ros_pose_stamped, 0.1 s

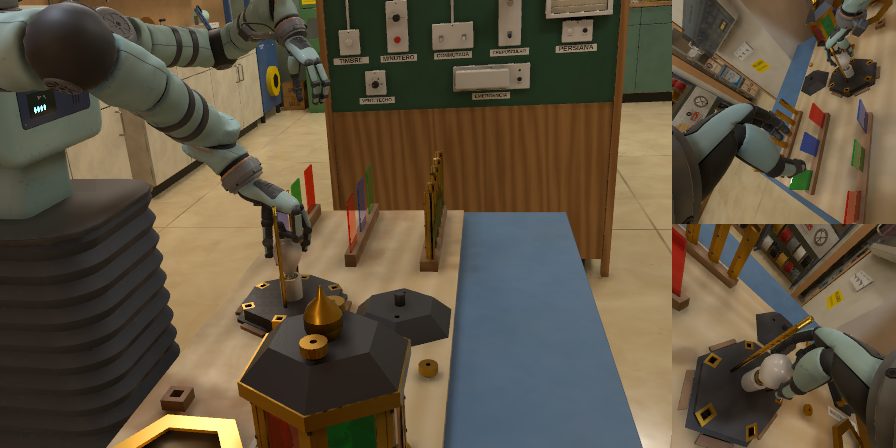R 480 -78 118, 0 0 -100, 98 -18 0, 18, tips -4 18 105, 29 59 105, 5 37 60. L 445 257 288, 0 -1 -100, -78 62 -1, 42, tips 12 -12 105, 17 -67 106, 3 -66 105. Base. Camera 772 -941 491, -22 91 -35, 97 21 -8
right_pose: {position: {x: 0.4802, y: -0.0781, z: 0.1178}, orientation: {x: 0.767, y: 0.641, z: 0.000, w: 0.001}}
right_gripper: {position: 0.0176}
right_thumb: {thumb_x: -0.0037, thumb_y: 0.0181, thumb_z: 0.1045}
right_index: {index_x: 0.0294, index_y: 0.0593, index_z: 0.1051}
right_middle: {middle_x: 0.0052, middle_y: 0.0372, middle_z: 0.0595}
left_pose: {position: {x: 0.4447, y: 0.2571, z: 0.2881}, orientation: {x: 0.436, y: -0.900, z: 0.004, w: 0.002}}
left_gripper: {position: 0.0419}
left_thumb: {thumb_x: 0.0123, thumb_y: -0.0122, thumb_z: 0.1046}
left_index: {index_x: 0.0175, index_y: -0.0671, index_z: 0.1057}
left_middle: {middle_x: 0.0029, middle_y: -0.0663, middle_z: 0.1051}
base: {forward: 0.0000, left: 0.0000, turn_left: 0.000}

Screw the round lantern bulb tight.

right_pose: {position: {x: 0.4800, y: -0.0782, z: 0.1179}, orientation: {x: 0.767, y: 0.641, z: 0.000, w: 0.001}}
right_gripper: {position: 0.0046}
right_thumb: {thumb_x: 0.0043, thumb_y: 0.0221, thumb_z: 0.1045}
right_index: {index_x: 0.0224, index_y: 0.0543, index_z: 0.1041}
right_middle: {middle_x: 0.0052, middle_y: 0.0372, middle_z: 0.0590}
left_pose: {position: {x: 0.4447, y: 0.2570, z: 0.2882}, orientation: {x: 0.436, y: -0.900, z: 0.004, w: 0.002}}
left_gripper: {position: 0.0418}
left_thumb: {thumb_x: 0.0124, thumb_y: -0.0123, thumb_z: 0.1046}
left_index: {index_x: 0.0175, index_y: -0.0672, index_z: 0.1057}
left_middle: {middle_x: 0.0029, middle_y: -0.0656, middle_z: 0.1050}
